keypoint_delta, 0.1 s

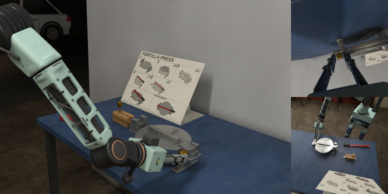R 110 440 756, 66 38 65, -70 0 71, 31. Base. Camera 1363, 1 32 95, 100 -3 0

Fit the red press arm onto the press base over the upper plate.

R480480489499513499473513513 B500500500
